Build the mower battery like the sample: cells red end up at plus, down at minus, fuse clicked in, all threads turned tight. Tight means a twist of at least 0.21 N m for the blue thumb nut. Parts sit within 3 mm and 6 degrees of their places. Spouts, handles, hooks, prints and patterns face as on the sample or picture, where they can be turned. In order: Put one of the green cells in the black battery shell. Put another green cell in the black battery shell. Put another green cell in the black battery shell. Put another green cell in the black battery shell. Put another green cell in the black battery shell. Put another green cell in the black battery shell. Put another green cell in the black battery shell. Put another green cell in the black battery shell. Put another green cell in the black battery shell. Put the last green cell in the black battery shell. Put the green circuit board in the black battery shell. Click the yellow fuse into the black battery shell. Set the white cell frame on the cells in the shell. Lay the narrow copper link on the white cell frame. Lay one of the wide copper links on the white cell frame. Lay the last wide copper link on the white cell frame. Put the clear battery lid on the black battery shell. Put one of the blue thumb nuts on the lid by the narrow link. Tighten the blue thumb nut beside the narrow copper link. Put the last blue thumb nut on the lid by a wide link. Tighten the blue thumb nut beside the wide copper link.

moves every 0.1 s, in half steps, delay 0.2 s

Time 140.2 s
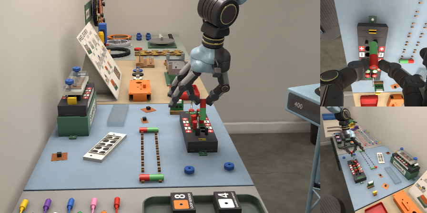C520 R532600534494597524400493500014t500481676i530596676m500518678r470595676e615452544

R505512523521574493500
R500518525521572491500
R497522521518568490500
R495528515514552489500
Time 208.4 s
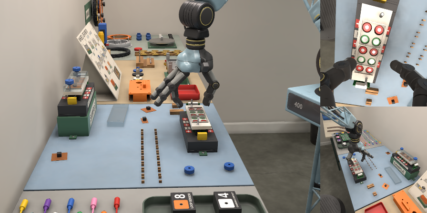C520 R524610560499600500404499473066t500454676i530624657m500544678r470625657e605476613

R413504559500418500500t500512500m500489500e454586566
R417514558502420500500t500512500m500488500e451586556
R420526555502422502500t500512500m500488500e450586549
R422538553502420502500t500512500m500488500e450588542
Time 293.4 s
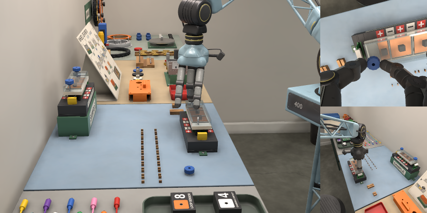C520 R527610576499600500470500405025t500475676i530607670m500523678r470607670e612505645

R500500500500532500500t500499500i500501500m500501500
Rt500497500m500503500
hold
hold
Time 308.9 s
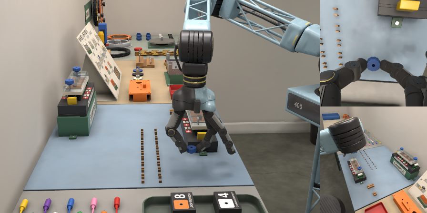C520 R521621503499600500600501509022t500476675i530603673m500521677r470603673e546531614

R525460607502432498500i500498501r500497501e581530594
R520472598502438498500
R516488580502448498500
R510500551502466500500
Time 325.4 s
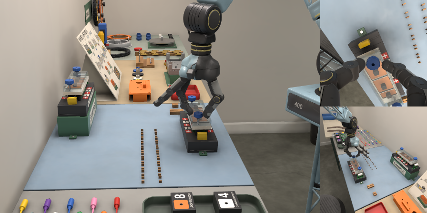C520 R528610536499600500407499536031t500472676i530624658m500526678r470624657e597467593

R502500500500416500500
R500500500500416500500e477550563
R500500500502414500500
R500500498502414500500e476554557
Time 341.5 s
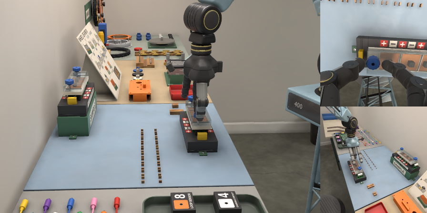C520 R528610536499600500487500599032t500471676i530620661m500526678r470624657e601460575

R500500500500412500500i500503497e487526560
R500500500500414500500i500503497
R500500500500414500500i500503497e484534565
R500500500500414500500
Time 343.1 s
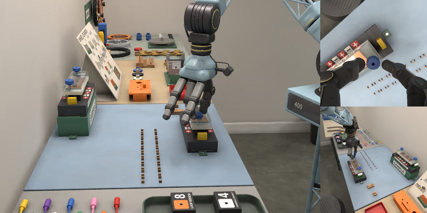C520 R528610535499600500446499416032t500471676i530623659m500526678r470625657e588492622

R502500500502414500500e477558534
R502500498502414500500
R500500500500414500500e480560531
R500500500500412500500
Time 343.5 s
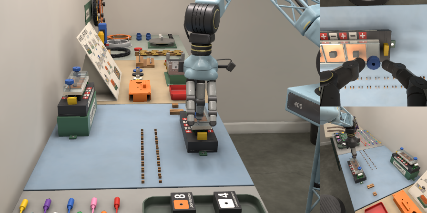C520 R528610535499600500505500400032t500471676i530624657m500526678r470625657e584503630

R500500500500412500500e482556527
R500500500500412500500
R500500500502414500500e480554519
R502502502502414500500
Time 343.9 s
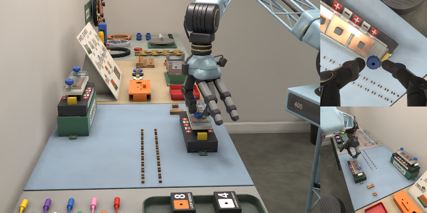C520 R529610536499600500561500421032t500471676i530625657m500526678r470625657e580515636

R500504500500414500500
R500504500500416500500t500504500m500497500e483550514
R500502500500420500500t500506500m500496500
R500500500502440500500m500496500
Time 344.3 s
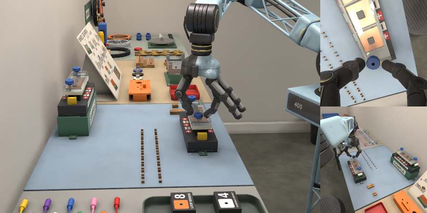C520 R529610536499600500596500470032t500471676i530625657m500526678r470625657e577525640

R500500500502470500500t500501500m500496500
R502500500500508500500t500503499m500497499e500498498
R502500498500542500500t500508497i500495504m500491497r500495504e505482497
R502500498500568500500t500512495i500493506m500485494r500493506
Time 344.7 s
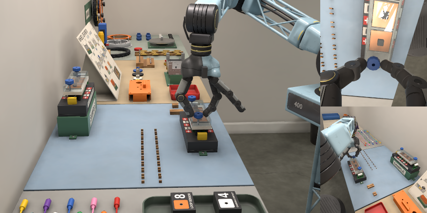C520 R528610536500600500599500512026t500474677i530625657m500523678r470625657e574531642

R502500498500582500500t500513495i500493506m500484494r500493506e515454486
R500498500500588502500i500492506r500492506
R500498500500588500500i500492506m500484495r500492506e515452484
R500498498500588500500t500512496i500492506r500492506
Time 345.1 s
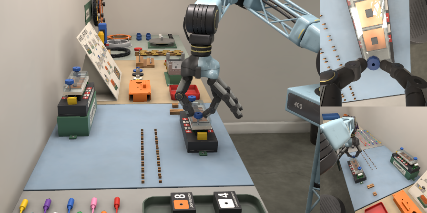C520 R528611536500600500596500472023t500476676i530619662m500522677r470619662e576525640

R500498498498588500500i500492505r500492505e516452482
R500498498498588502500i500492505m500484494r500492505
R500498498498586500500i500492505r500492505e519450477
R500498498500586500500i500492505r500492505e517448474
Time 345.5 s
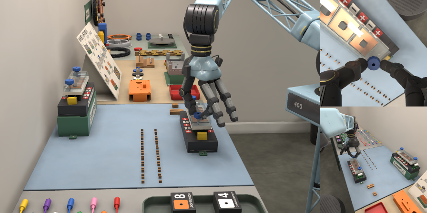C520 R528611536499600500562501422022t500476676i530610668m500522678r470610668e579515636

R500500498500588500500i500493504r500492504
R500498498500588500500e519446467
R500498498498588500500
R498500500498588500500i500498501r500497501e521448464
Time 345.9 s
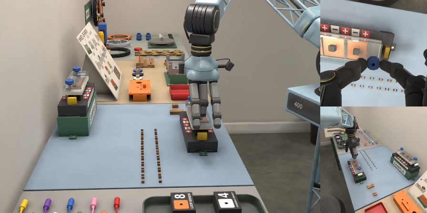C520 R528611536499600500506500400022t500476676i530601674m500521677r470600674e583504630

R500498500498588500500
R498498500500586500500e519446457
R498498500500586500500
R498500500500588500500e520448452
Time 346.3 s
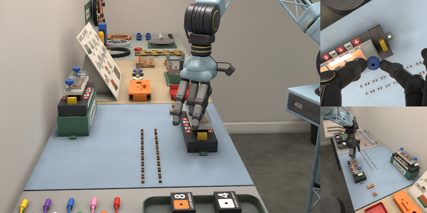C520 R528611535499600500447500415022t500476676i530598675m500521677r470596676e587493623

R500498500498588502500
R498498500498588502500e521450448
R498498500500586500500
R498500500500586500500e518456443
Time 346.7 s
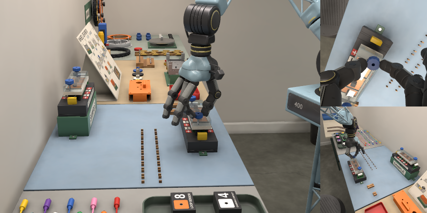C520 R528611535499600500408499460022t500476676i530598676m500521677r470595676e591482613

R500500500500588500500
R500498502498588500500e521458438
R500498502498588500500e519460438
R500498502500588500500
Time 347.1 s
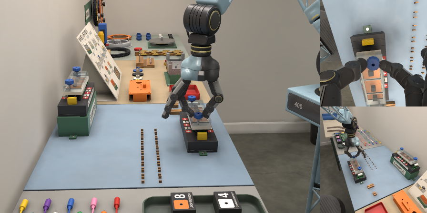C520 R528611536499600500402499520022t500476676i530597676m500521677r470595676e595472601

R500500500500588500500e516468437
R500500500500586500500e515472441
R500498502500586502500e514476445
R500498502500586500500
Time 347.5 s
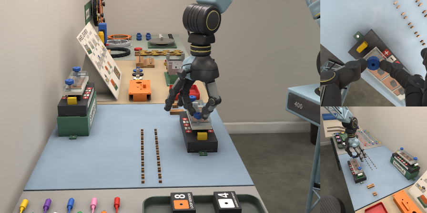C520 R528611536500600500432500573022t500476676i530597676m500521677r470595676e598465588

R500500502500588500500
R500498502500588500500e511484450
R502498500502588500500
R502500500500586500500t500506498m500492497e508488461
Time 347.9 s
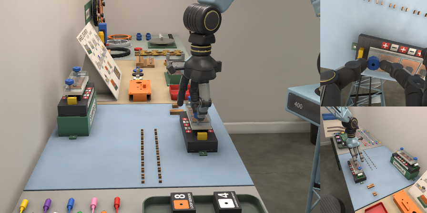C520 R528611536499600499486501599022t500476676i530597676m500521677r470595676e600460577

R502500500500586500500t500499500m500499500
R502498500500584500500m500501500
R500498500500580500500t500499500e505494470
R500500500500560500500m500501500
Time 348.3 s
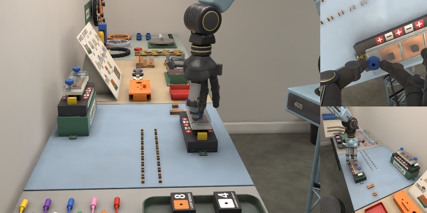C520 R528611536499600499545501589023t500475676i530597676m500522677r470595676e602458569

R500500502500532500500t500499500
R500500500t500498500m500502500
Rt500497500
Rt500498500
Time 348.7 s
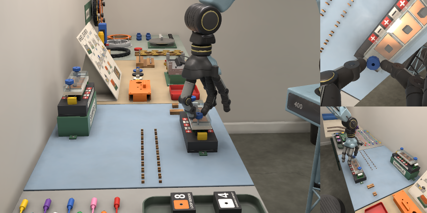C520 R528611536499600499578501563027t500474676i530597676m500523678r470595676e603457564

R500500500500494500500i500512493r500513493
R500498500500472500500i500519488m500501500r500520489
R500498500502446500500i500520487m500501500e498504519
R500498500502428500500i500515489r500515490
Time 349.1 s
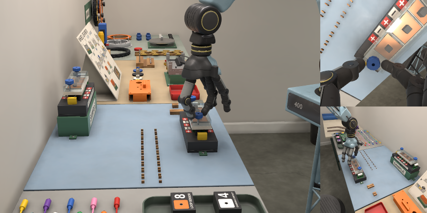C520 R528611536499600500577501564031t500471676i530599675m500525678r470597675e603457564

R500498500500420500500i500510492m500501500r500511491
R500500500500418500500i500507494r500509493e496508536
R500500502500418500500r500506495
R498500502500418500500
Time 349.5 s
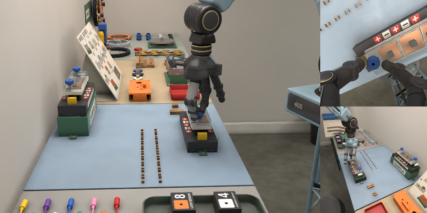C520 R528610536499600500542500591032t500471676i530620661m500526678r470618662e602458568

R498500500500418500500e492514545
R500500498500418500500r500502498
R500500500500418500500e488520554
R500500500500418500500
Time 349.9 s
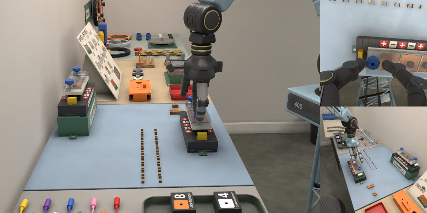C520 R528610536499600500486499599032t500471676i530624657m500526678r470623659e601460576

R500500500500418500500
R500500500500418498500e487530558
R500500498500418498500
R500500500500418500500e484536563
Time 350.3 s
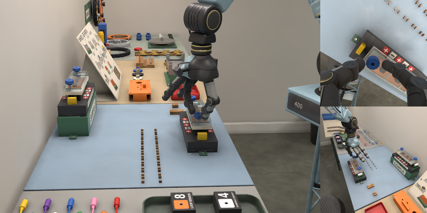C520 R528610536499600500434499575032t500471676i530624657m500526678r470623659e599464586

R500500500500418500500
R500500500500418500500e482542564
R498502500500418500500
R500502500500418500500e479548560
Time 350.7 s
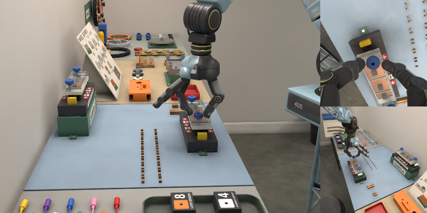C520 R528610536499600500404499526032t500471676i530624657m500526678r470623659e596471599

R502500498502418500500
R500502498502418500500e476552555
R500502498500420500500t500502500m500499500r500502498
R500502502500424500500t500505500m500496500e481552550
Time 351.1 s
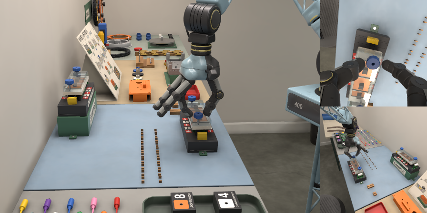C520 R528610536499600500405499469032t500471676i530624657m500526678r470623659e592480611

R502500502500432500500
R502502498502456500500t500505500m500496500
R500502498500486500500t500500499m500496500
R498500498500524500500t500503499m500498499e504488489
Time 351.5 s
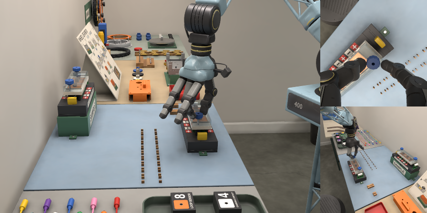C520 R528610536499600500434499425027t500474676i530624657m500524678r470622659e588490621

R498500500500552500500t500507497i500496503m500492497r500500499
R500500500500570500500t500512496i500493506m500486495r500496503e513458460
R500500500500576500500t500513496i500492506m500484494r500493506
R500500500498578500500t500513496i500492506r500493505e518454453
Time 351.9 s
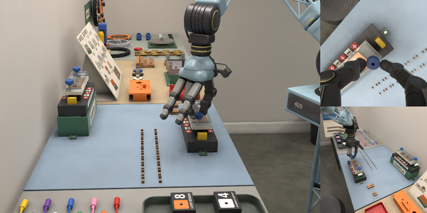C520 R528611536499600500427499431025t500474676i530623658m500522678r470621660e589488619

R500498500500578500500i500492506r500495504
R500498500500578500500i500492505r500496503e519458448
R500500500500578500500i500492505r500494504
R500500500498578502500i500492505r500497502e519462448
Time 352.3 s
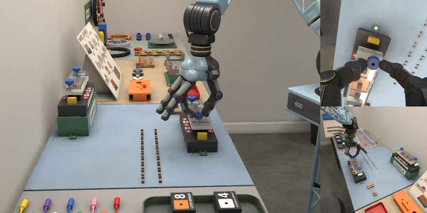C520 R528611536499600500403499478022t500476675i530614665m500521677r470612668e592478609

R500500500500578502500t500508497i500495503m500489496r500499501
R500500500500578500500t500503499i500501500m500496499r500503498
R498500500500578500500t500499500i500505497m500499500e514470445
R498500500498574500500m500500499
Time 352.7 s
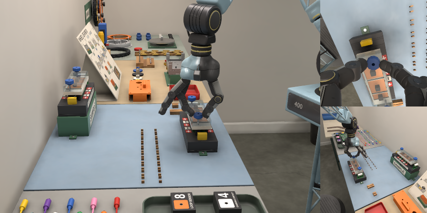C520 R528611536499600500405499531022t500476675i530605671m500521677r470608670e595470598

R500500500498564500500t500499500m500501500
R500500500500540500500
Rt500499500m500502500
R500500500500502500500t500498500m500502500
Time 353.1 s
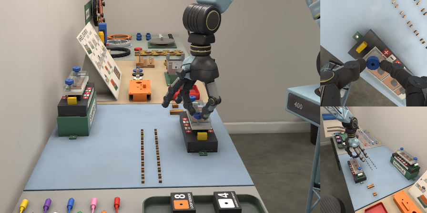C520 R528611536499600500432500573026t500474676i530610668m500522677r470608670e598465588

hold
Rm500501500
R500502500502516502500i500505496r500507495e501494485
R502506500507544505500i500510493m500501501r500510492
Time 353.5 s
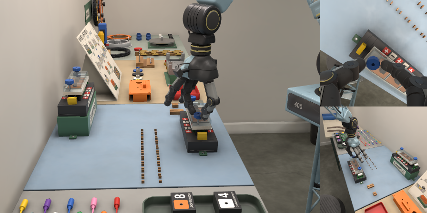C520 R528610536499600500437500578029t500472676i530610668m500524677r470608670e599464586

R503506497507550505500t500503500i500514489m500498501r500516487
R501502496505530503500t500505500m500497501
R500500500502510501500i500506495m500495500
Rt500505500m500500499
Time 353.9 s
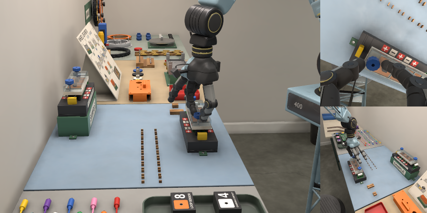C520 R528611535498600503456496590030t500472676i530619662m500525678r470614666e599461579

Rt500505498m500492497r500503497
Rt500516494i500494505m500473489r500499501
Rt500526488i500493506m500457478r500495504
R500498500t500530485i500493506m500455474r500492506
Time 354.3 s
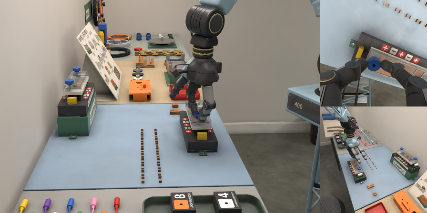C520 R528611535497600504460495592025t500476676i530625657m500524678r470622659e599461577

R500498500500512500500i500492506m500455474r500491507e500500502
R500498500500536500500i500492506r500492506
R500498500500558500500i500492506r500492505
R500498500500572500500i500492505r500493504e501490469
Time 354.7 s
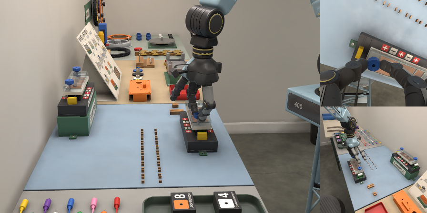C520 R528612535497600504463495593020t500477675i530617663m500521677r470615665e599461577

R500498500500574500500t500529486i500492505r500494503
R500498500498570500500i500492505r500493504
R500498500500554500500i500492505r500492504
R500498500500530500500i500493504m500455475r500493504
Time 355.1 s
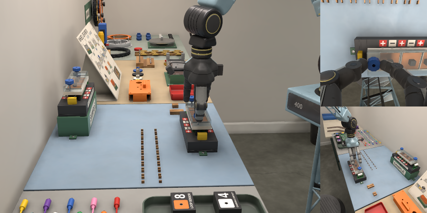C520 R528612535500600505506495600020t500477675i530607670m500521677r470606671e599460572

hold
Rr500496502
hold
Rt500522491i500499500m500464483r500499500
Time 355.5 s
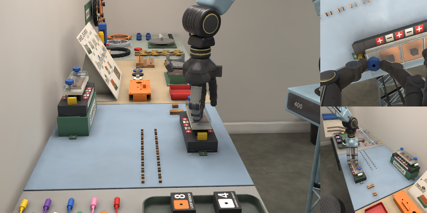C520 R528612535501600504529496596020t500477675i530599675m500521677r470598675e599459569

Rt500508498m500487496r500501499
Rt500499500i500501500m500499500r500502499
Rm500500499
Rt500499499m500500499
Rm500500499
Rt500498500m500502500
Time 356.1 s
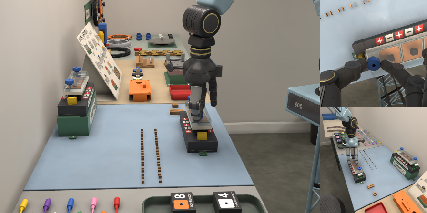C520 R528611535501600504529496596025t500475675i530599675m500523678r470598675e599459569

Rt500497500m500503500
Rt500497500
Ri500504497r500505498
Ri500512493m500501500r500515491
Ri500518488r500516490
Rt500499500i500519487m500501500r500516489
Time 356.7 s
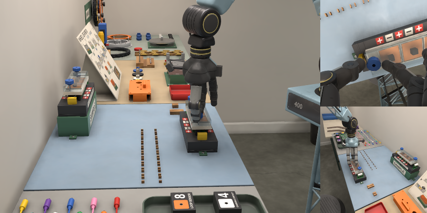C520 R528611535501600504530496595031t500472675i530600674m500526678r470600674e599459569

Rt500499501i500514489r500514490
Rr500511492
Ri500505496
R500488500
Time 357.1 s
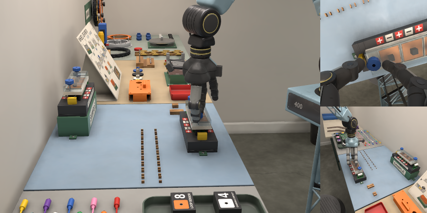C520 R528611535501600504530496595033t500471675i530621660m500527678r470620661e599459569

R500468500r500502498e528490496
R500456500t500496500i500501499m500504500e539486491
R502460500t500493500m500507500e534488488
R496460499t500490500m500510500r500503497e532488487
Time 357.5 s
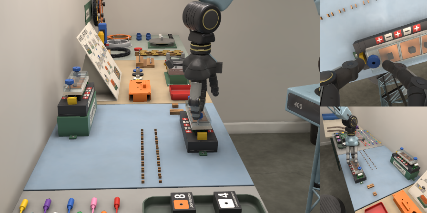C520 R528608535501600504530496595034t500470676i530623658m500527678r470623659e602458568

R490448500t500488500m500511500e535486484
R482434500t500488500m500512500e535486482
R471430498t500490500m500509500e525490486
R458432497e511496493
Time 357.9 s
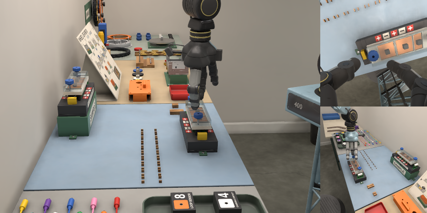C520 R527598535500600504530496595055t500460676i530623658m500538678r470622659e609455565

R452438499e498502502
R459448499e493502506
R469464499
R481480498
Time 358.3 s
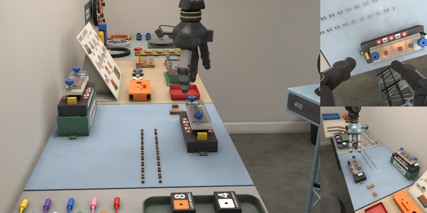C520 R519585535500600504530496595069t500453676i530623658m500545678r470622659e612454563

R492492500
hold
hold
hold
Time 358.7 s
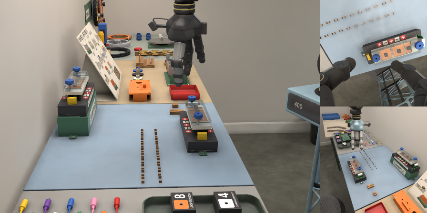C520 R516581535501600504530496595070t500452676i530623658m500545678r470622659e611454564

hold
hold
hold
hold
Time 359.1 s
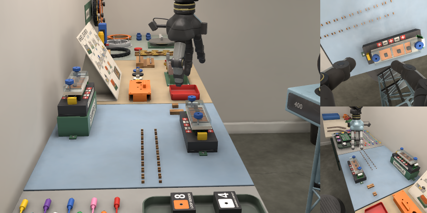C520 R516581535501600504530496595070t500452676i530623658m500545678r470622659e611454564

hold
hold
hold
hold
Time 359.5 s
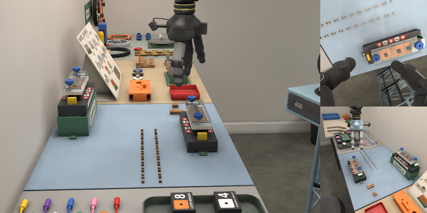C520 R516581535501600504530496595070t500452676i530623658m500545678r470622659e611454564

done
